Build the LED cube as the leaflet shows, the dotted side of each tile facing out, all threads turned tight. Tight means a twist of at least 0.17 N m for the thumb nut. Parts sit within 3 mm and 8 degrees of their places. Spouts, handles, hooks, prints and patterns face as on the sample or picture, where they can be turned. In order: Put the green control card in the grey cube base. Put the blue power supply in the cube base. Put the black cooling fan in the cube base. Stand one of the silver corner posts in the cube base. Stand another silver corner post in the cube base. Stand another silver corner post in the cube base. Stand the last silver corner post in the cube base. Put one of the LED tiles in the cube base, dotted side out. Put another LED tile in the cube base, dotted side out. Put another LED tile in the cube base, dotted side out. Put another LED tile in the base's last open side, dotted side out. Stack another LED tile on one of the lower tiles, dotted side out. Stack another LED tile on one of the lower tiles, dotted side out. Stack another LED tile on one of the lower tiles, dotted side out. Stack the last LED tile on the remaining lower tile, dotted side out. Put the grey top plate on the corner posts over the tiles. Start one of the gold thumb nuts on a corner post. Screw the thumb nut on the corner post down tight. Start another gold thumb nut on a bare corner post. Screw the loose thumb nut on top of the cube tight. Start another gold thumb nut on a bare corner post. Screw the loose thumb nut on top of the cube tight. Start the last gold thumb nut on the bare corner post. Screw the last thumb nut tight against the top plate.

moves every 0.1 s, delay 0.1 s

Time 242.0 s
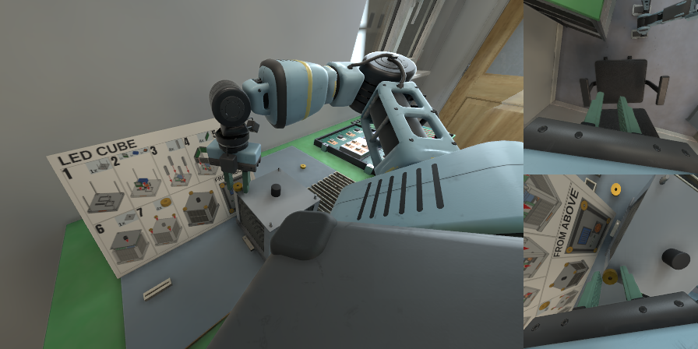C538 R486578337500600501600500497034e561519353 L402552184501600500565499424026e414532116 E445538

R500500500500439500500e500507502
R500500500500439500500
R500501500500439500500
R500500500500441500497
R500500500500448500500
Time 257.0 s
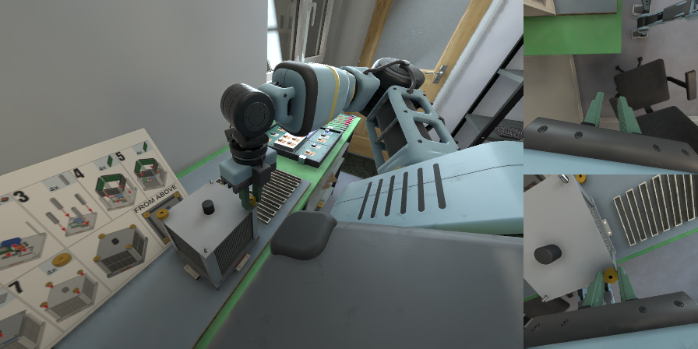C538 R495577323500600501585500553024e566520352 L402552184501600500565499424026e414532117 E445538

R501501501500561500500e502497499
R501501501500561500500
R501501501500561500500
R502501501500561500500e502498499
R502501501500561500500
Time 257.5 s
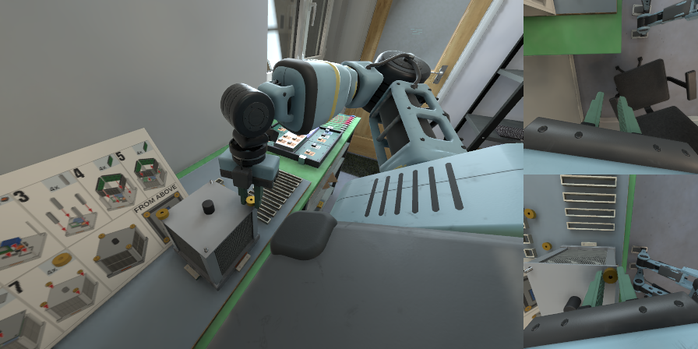C538 R495577323500600501585501447023e566518351 L402552184501600500565499424026e414532117 E445538

R502501501500561500500
R502501501500561500500e501496498
R502501501500561499500
R503501500499561499500
R503501500499561500500e501496498
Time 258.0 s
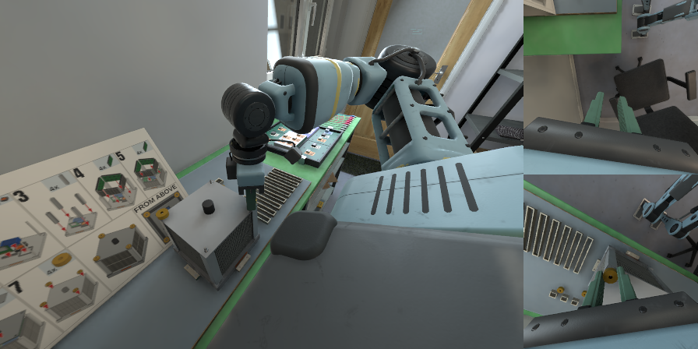C538 R495577323499600501489501401023e567515350 L402552184501600500565499424026e414532117 E445538

R502501500499561500500
R502501500499561500500
R502501500499561500500e500495497
R502501499499561500500
R502501499499561500500
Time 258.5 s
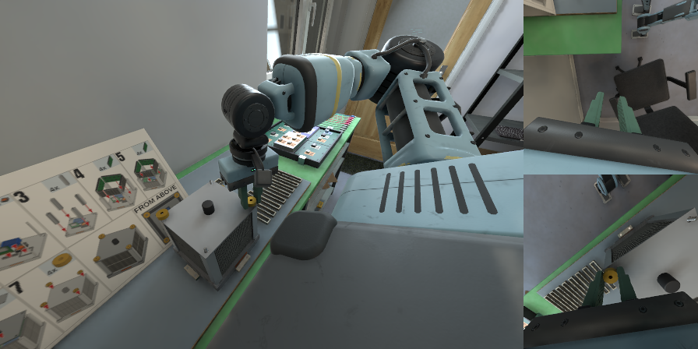C538 R495578324499600501405500467023e567512349 L402552184501600500565499424026e414532117 E445538

R502501499499560500500e500494496
R501501499500560500500
R501501499500559500500e499492496
R501501499499549500500
R500501499499537500500
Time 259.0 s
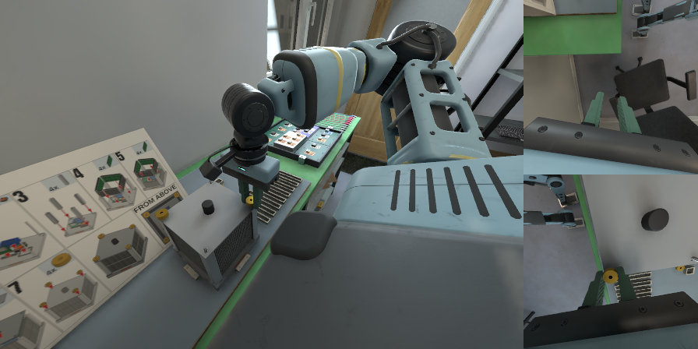C538 R495577324500600501427499568023e567507347 L402552184501600500565499424026e414532117 E445538

R500501499500525500500e498484492
R500501500500513500500
hold
hold
hold
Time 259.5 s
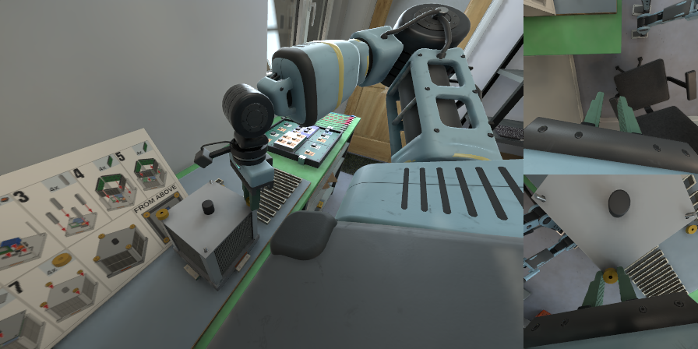C538 R495577324500600501451499587023e566503345 L402552184501600500565499424026e414532117 E445538

R500501500500499500510
hold
hold
hold
R500500500500493500500
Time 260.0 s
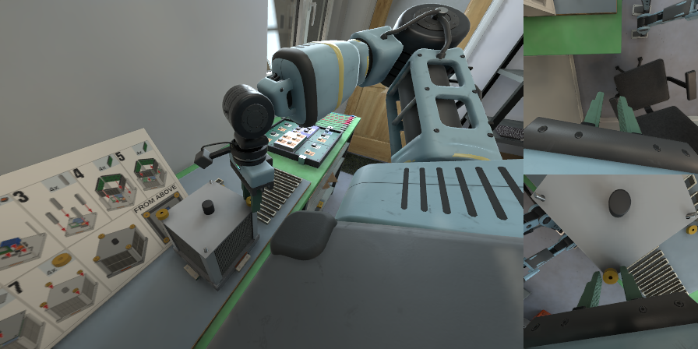C538 R495578323500600501451499587033e566503345 L402552184501600500565499424026e414532116 E445538

R500500500500478500500
R500500500500462500500
R500500500500449500500
R500500500500442500500
R500500500500440500500
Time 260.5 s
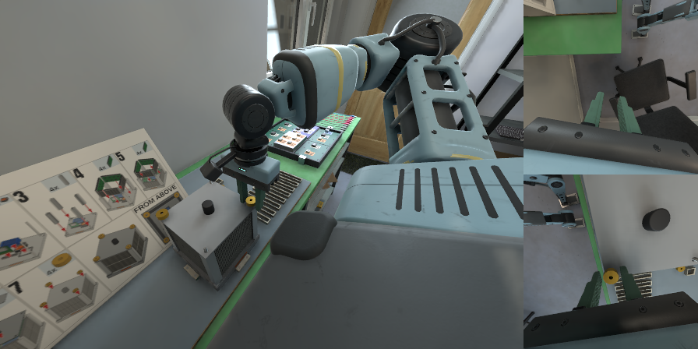C538 R495578324499600501405499532033e567507347 L402552184501600500565499424026e414532116 E445538

R500500500500439500500e500511505
R500500500501439499500
R500500500501439500500
R500500500500439500500e500510504
R501500500500440499500
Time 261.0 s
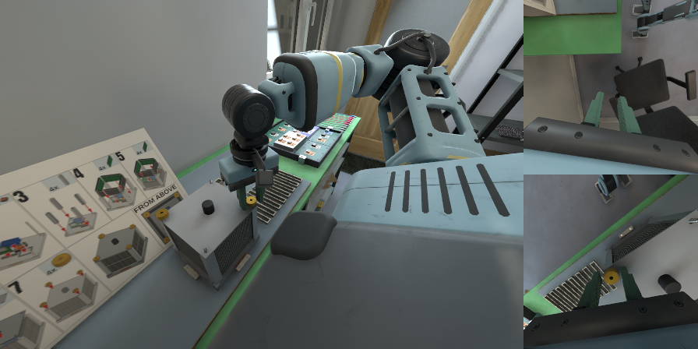C538 R495577323499600501430500429033e567512349 L402552184501600500565499424026e414532117 E445538

R500500500500440500500
R500500500500439500500
R500500500500439500500e500509504
R500500500500439500500
R500500500500439500500
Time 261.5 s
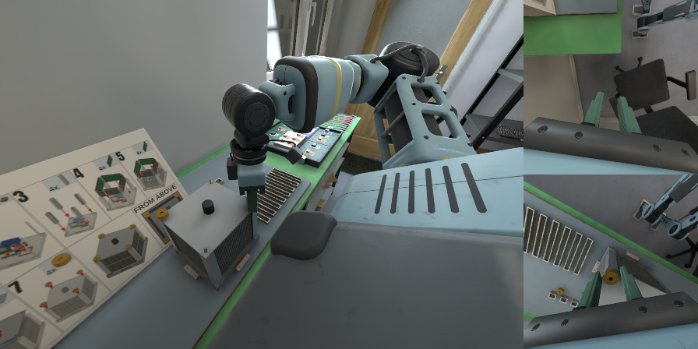C538 R495578323500600500533500406033e567516351 L402552184501600500565499424026e414532116 E445538

R500500500501439500500
R500500500501440500500
R500500500500440500500e499508503
R500500500500439500500
R500501500500439500500
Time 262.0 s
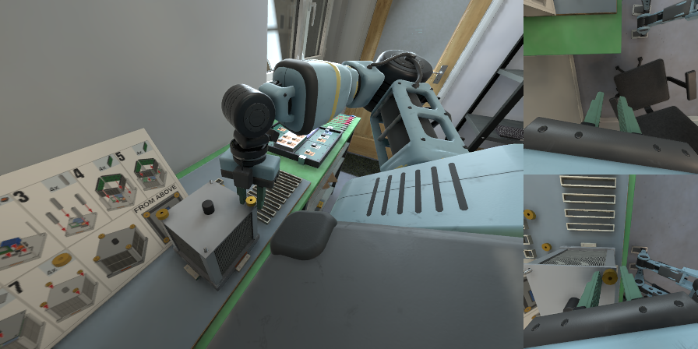C538 R495578324500600500599500489033e567519352 L402552184501600500565499424026e414532116 E445538

R500500500500439500500
R500500500500439500500
R500500500500439500500e500506502
R500500500501439500500
R500500500501440500500
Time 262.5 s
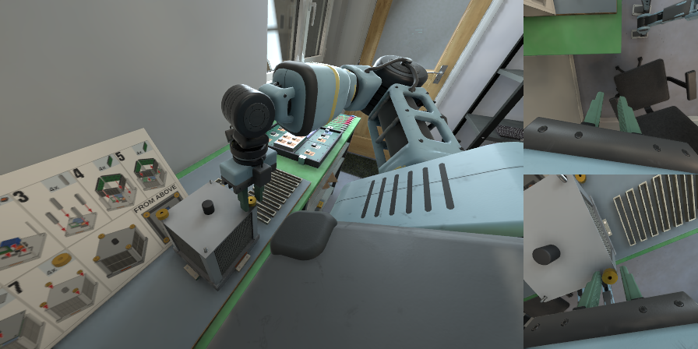C538 R495577323500600501553499585033e566521352 L402552184501600500565499424026e414532116 E445538

R500500500500444500497
R500500500500451500500
R500500500500465500470e500505502
R500500500500483500500
hold
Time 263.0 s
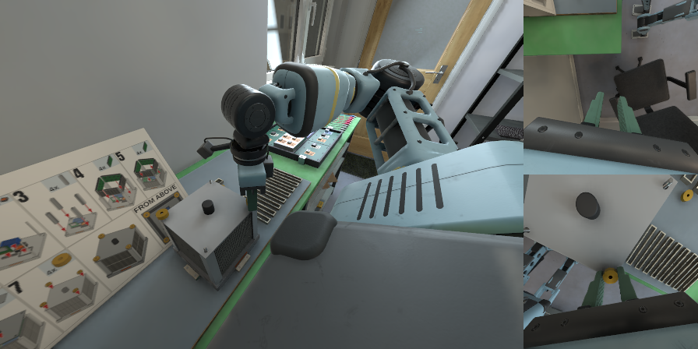C538 R495578323500600501482499598024e566522353 L402552184501600500565499424026e414532116 E445538

hold
R500500500500508500500
R500500500500523500500
R500500500500538500500
R500500500500550500500
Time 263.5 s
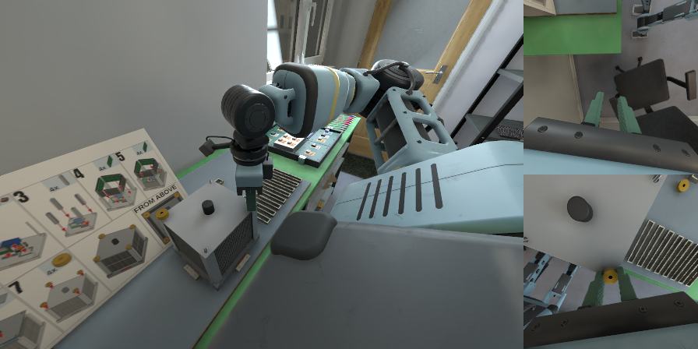C538 R495578323500600501513499599024e566521353 L402552184501600500565499424026e414532117 E445538

R500500500500558500500e501499500
R500500501500561500500
R500500501500561500500
R500500501500561500500
R501500501500561501500
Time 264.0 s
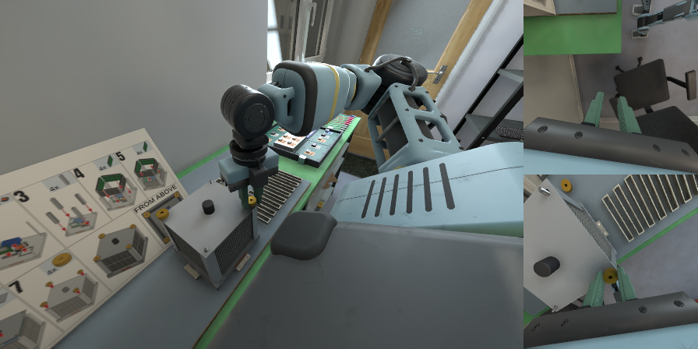C538 R495578323500600501594500534024e566519352 L402552184501600500565499424026e414532117 E445538

R501500502500561501500e503497498
R501500502500561500500
R502500501500561500500e500498499
R502500500499561500500
R502500500499561500500
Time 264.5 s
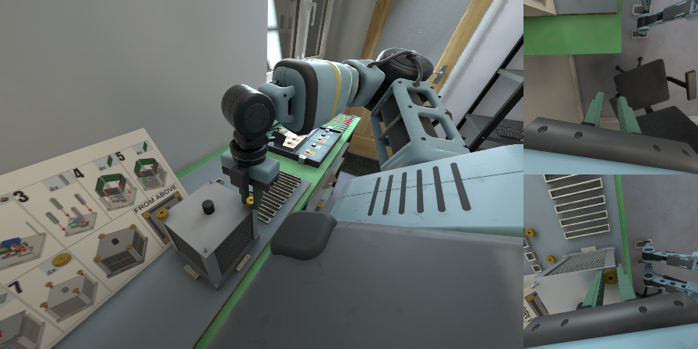C538 R495578323499600501572501430023e567517351 L402552184501600500565499424026e414532116 E445538

R501500500500560500500
R501500500500560499500e500495499
R501500500499561500500
R502500500500561500500
R502500500500561500500
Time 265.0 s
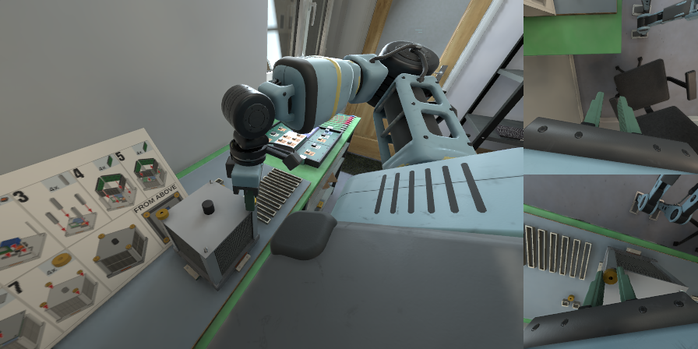C538 R495578323499600501469501405022e567514350 L402552184501600500565499424026e414532117 E445538

R501500500499561500500
R501500500499561500500e500494497
R501500500499561500500
R501500500499561500500
R501500500500561500500e501493497
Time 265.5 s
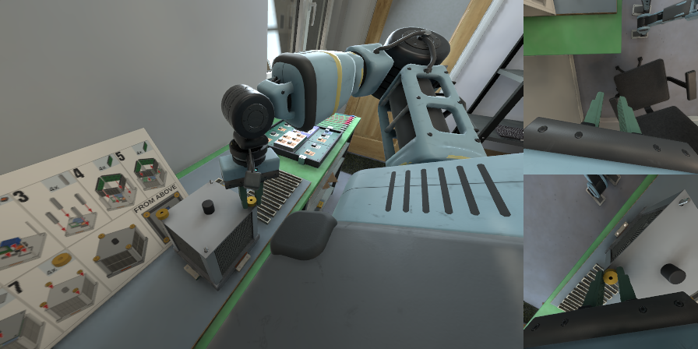C538 R495578323500600501401500487022e566509348 L402552184501600500565499424026e414532117 E445538

R501500500500561500500
R501500500500561501500
R501500500500557501500
R501500500500548500500
R501500500500534500500
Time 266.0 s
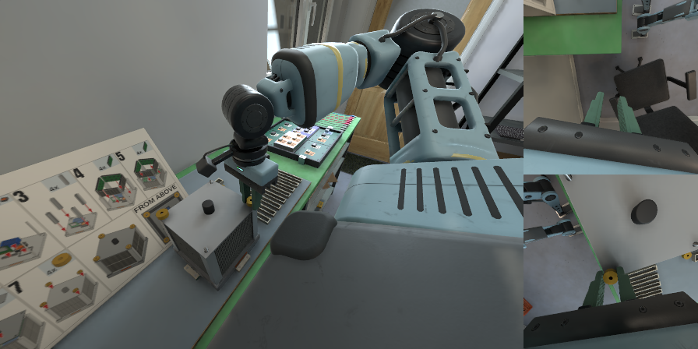C538 R495578323500600501438499579022e566503345 L402552184501600500565499424026e414532117 E445538

R501500500500517500500
R501500500500505500500
hold
hold
R501500500500500500511
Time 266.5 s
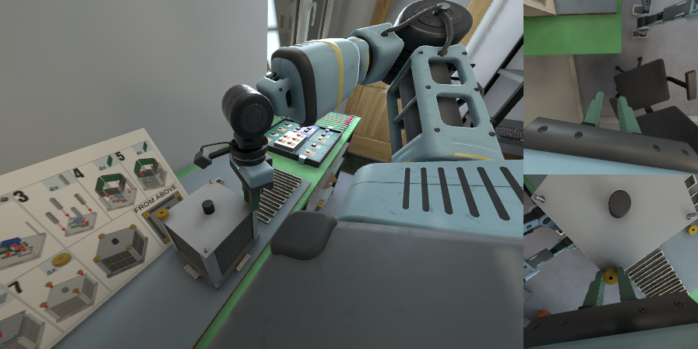C538 R495578323500600501451499587022e566502344 L402552184501600500565499424026e414532117 E445538

hold
hold
hold
R500500500500492500500
R500500500500477500500
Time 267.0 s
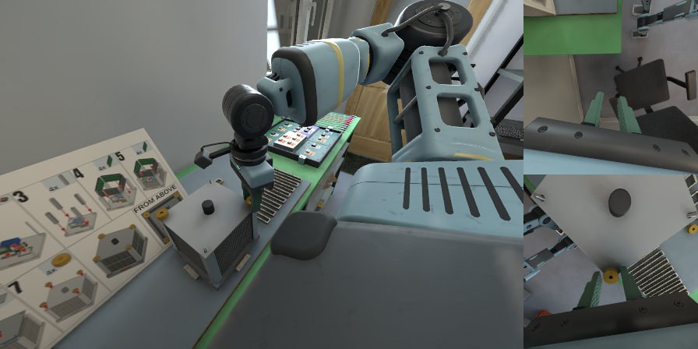C538 R495578323500600501448499585033e566503344 L402552184501600500565499424026e414532117 E445538

R500500500500462500500
R500500500500449500500e501513507
R500500500500442500500
R500500501500440500500
R500500500500439500500
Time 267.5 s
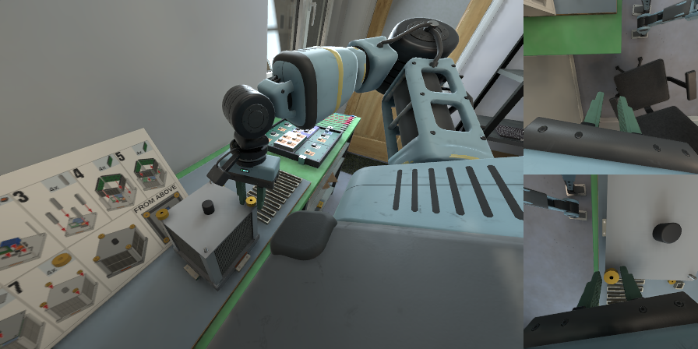C538 R495578323500600501401500511033e567508347 L402552184501600500565499424026e414532116 E445538

R500500500500439500500
R500500500500439500500e499511505
R500500500501439500500
R500501500501440500500
R500500500500440500500
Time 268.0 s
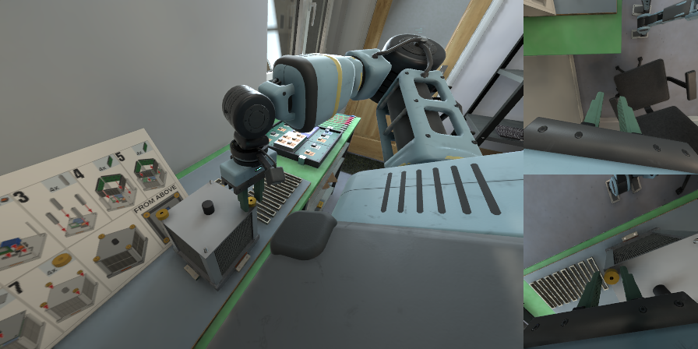C538 R495578323499600501447500415033e567513349 L402552184501600500565499424026e414532116 E445538

R500500500500439499500e499509504
R500500500500439499500
R500500500500439500500
R500500500500439500500
R500500500500439500500
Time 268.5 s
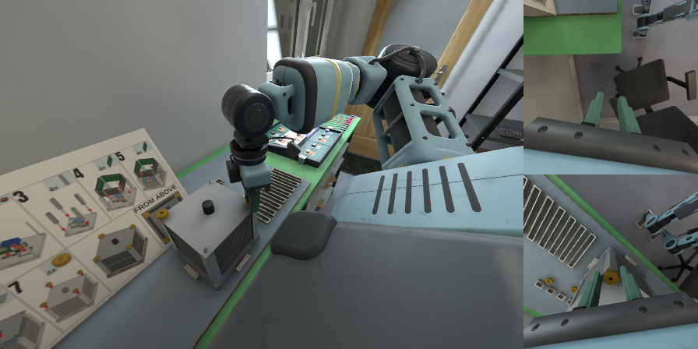C538 R495578323500600500554500416033e567516351 L402552184501600500565499424026e414532116 E445538

R500500500500440500500e499508503
R500500500500440500500
R500501500501439500500
R500500500500439500500
R500500500500439500500
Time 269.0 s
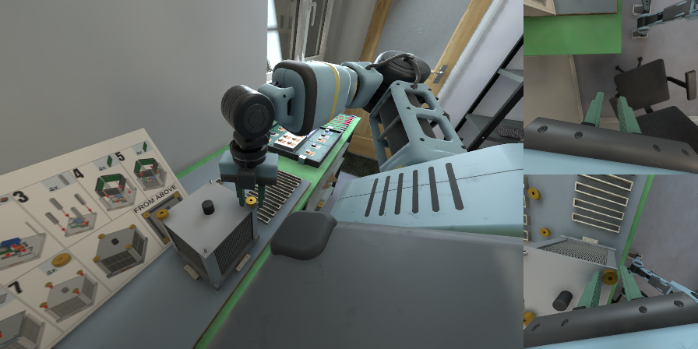C538 R495578323500600501599500511033e566519352 L402552184501600500565499424026e414532116 E445538

R500500500500439500500
R500500500500440500500e499506502
R500500500500440500500
R500500500500439500500
R500500500500443500497
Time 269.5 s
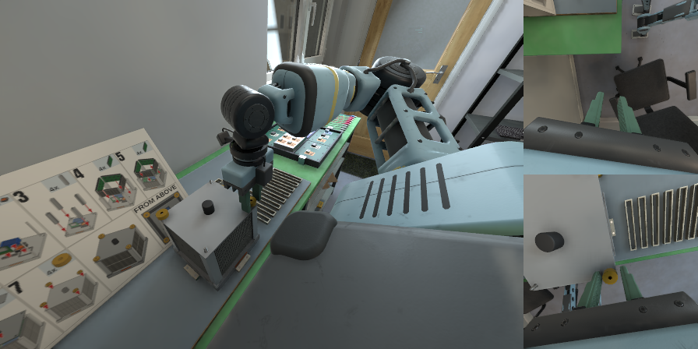C538 R495578323500600501533499594033e566521352 L402552184501600500565499424026e414532116 E445538

R500500500500452500500e500506502
R500500500500465500468
R500500500500483500500
hold
hold
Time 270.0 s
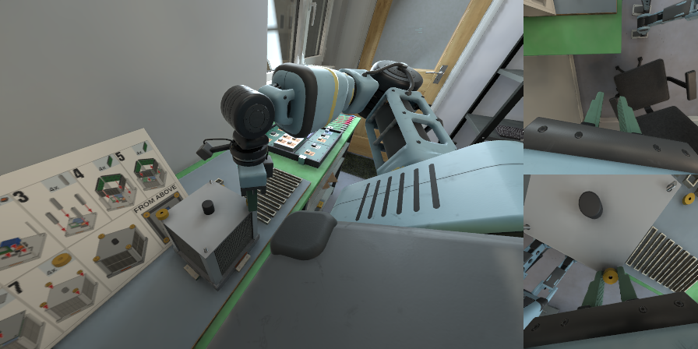C538 R495578323500600501482499598024e566522353 L402552184501600500565499424026e414532116 E445538

R500500500500507500500
R500500500500522500500
R500500500500538500500
R500500500500551500500
R500500500500558500500e500497499
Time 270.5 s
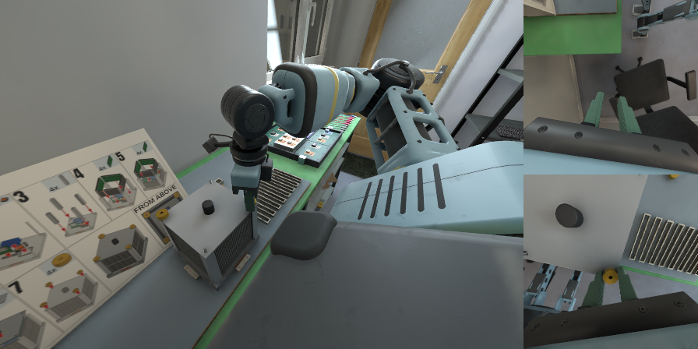C538 R495578323500600501532499595024e566521352 L402552184501600500565499424026e414532117 E445538

R500500500500561500500
R500500501500561500500
R500500501500561500500e501497499
R500500501500561500500
R500500501500561500500
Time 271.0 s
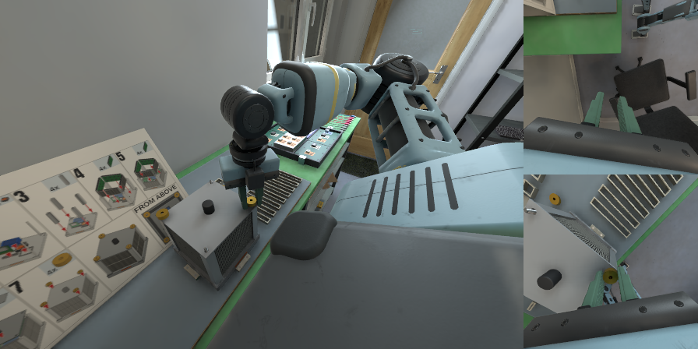C538 R495578323500600500599500513024e566519352 L402552184501600500565499424026e414532117 E445538

R501500501500561500500
R501500501500561500500e502498499
R501500501500561500500
R501500501500560500500
R502500501500560500500
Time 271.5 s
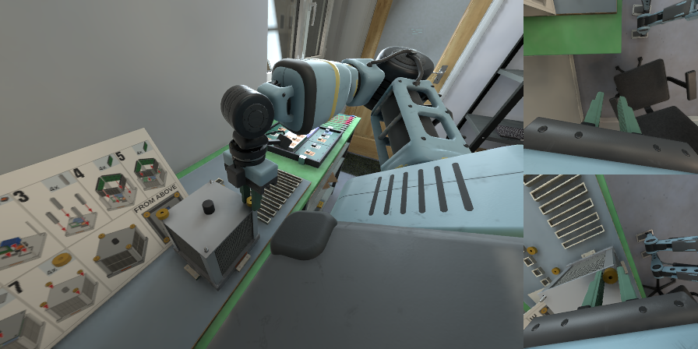C538 R495578323500600500555500416024e566516351 L402552184501600500565499424026e414532117 E445538

R502500501500561500500e501496498
R502500501500561500500
R502500500500561500500
R502500500500561499500e499493497
R502500500500561499500
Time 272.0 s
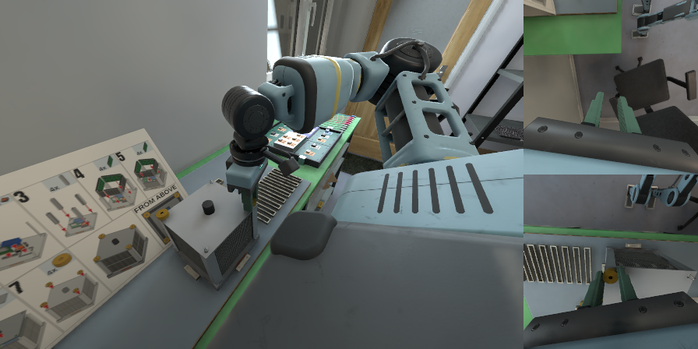C538 R495578324499600501449500414024e567513349 L402552184501600500565499424026e414532116 E445538

R502500500500561500500
R502500499499561500500e500493496
R501500499499561500500
R501500499499561500500e500493497
R501500499499560500500
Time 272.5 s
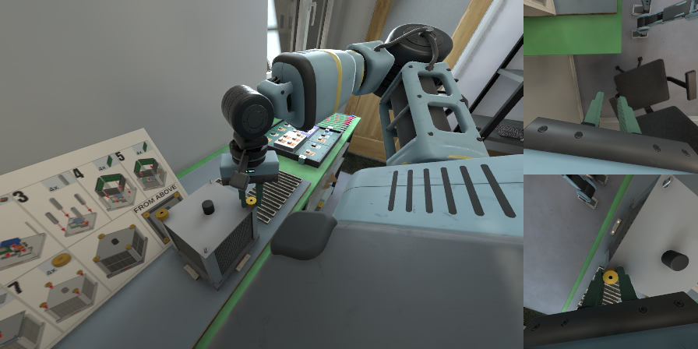C538 R495578324500600501400500509024e566508347 L402552184501600500565499424026e414532116 E445538

R501500499500560500500
R500500499500557500500
R500500499500549500500e501492496
R500500499500535501500
R500500500500517501500
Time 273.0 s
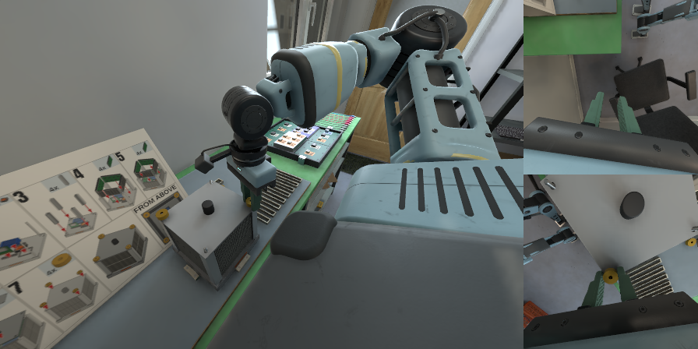C538 R495578323500600501448499585024e566503345 L402552184501600500565499424026e414532116 E445538

hold
R500500500500500500500
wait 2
R499500500500500500510
R499500500500500500509
hold
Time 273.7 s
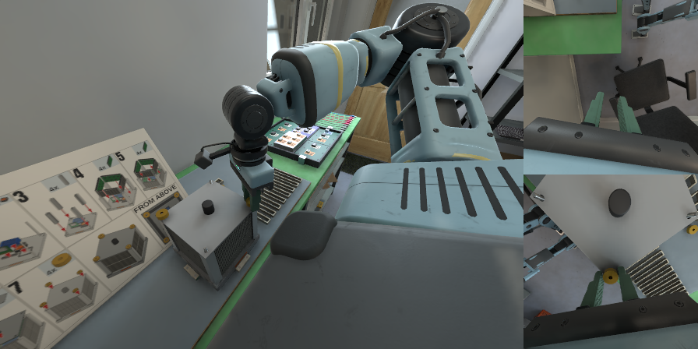C538 R495578324500600501451499587033e566503345 L402552184501600500565499424026e414532116 E445538

hold
R501500500500492500500
R501500500500478500500
R500500500500462500500
R500500500500449500500
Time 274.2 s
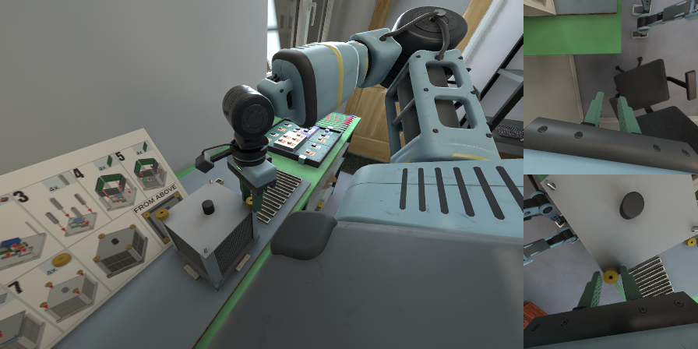C538 R495578323500600501427499568033e566505346 L402552184501600500565499424026e414532116 E445538

R500500500500442500500
R500500500500440500500
R500500500500440500500
R500500500500439500500e500511505
R500500500501439500500
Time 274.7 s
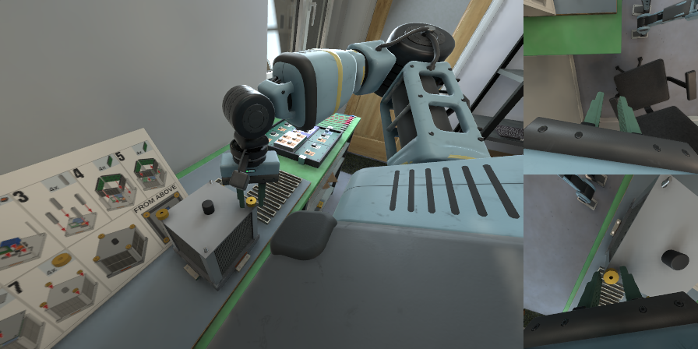C538 R495578323500600500406500466033e567510348 L402552184501600500565499424026e414532117 E445538

R500501500501439500500
R500500500500439499500e499508504
R500500500500439499500
R500500500500440500500
R500500500500440500500
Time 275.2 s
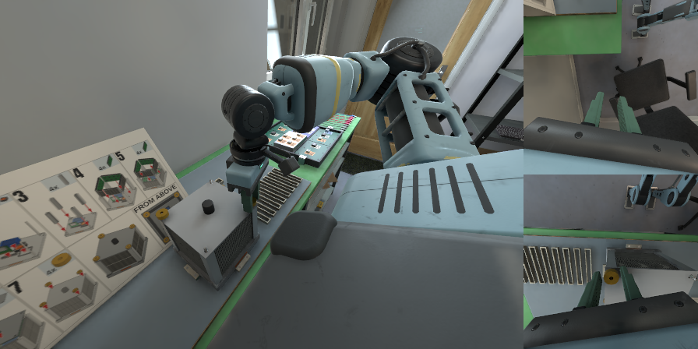C538 R495578323500600500489500401033e567514350 L402551184501600500565499424026e414532116 E445538

R500500500500439500500
R500500500500439500500e500507503
R500500500500439500500
R500500500501439500500
R500500500501439500500e500507503
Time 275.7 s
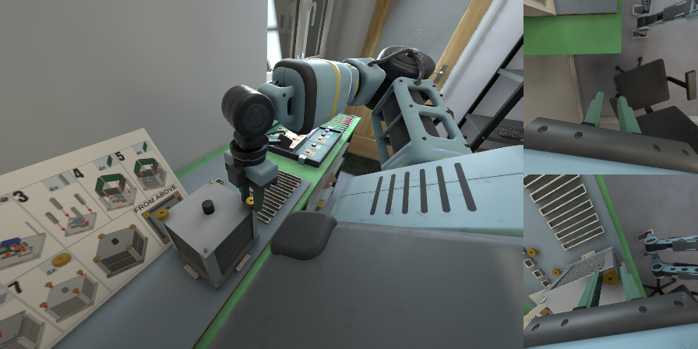C538 R495578323500600501585501447033e566517351 L402552184501600500565499424026e414532116 E445538

R501500500500439500500
R501501500500440500500
R500500500500440500500
R500500500500439500500
R500500500500439500500e499506502
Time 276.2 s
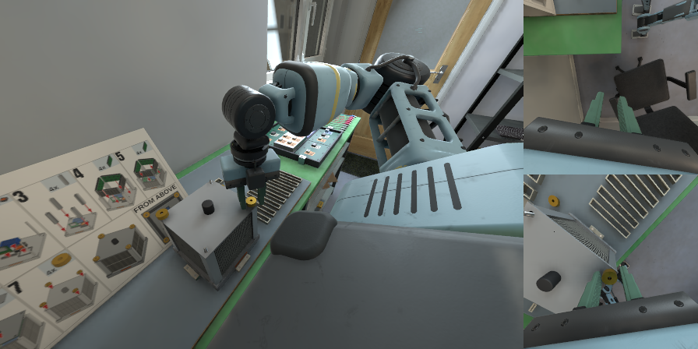C538 R495578323500600501585500553033e566519352 L402552184501600500565499424026e414532117 E445538

R500500500500439500500
R500500500500439500500
R500500500500443500497
R500500500500452500500
R500500500500466500467e500506502
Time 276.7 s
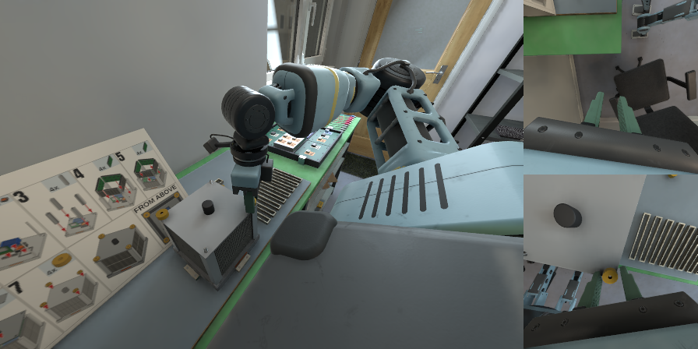C538 R495578323500600500497500600030e566521353 L402552184501600500565499424026e414532117 E445538

R500500500500483500500
hold
hold
R500500500500508500500
R500500500500523500500
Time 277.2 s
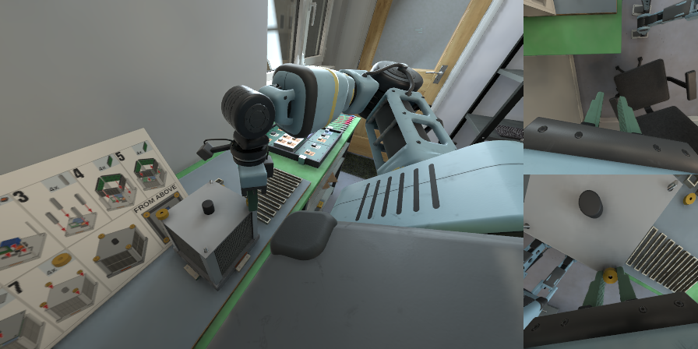C538 R495578323500600501486499599022e566522353 L402552184501600500565499424026e414532117 E445538

R500500500500538500500
R500500500500550500500
R500500501500558500500
R500500501500561500500e501497499
R500500501500561500500
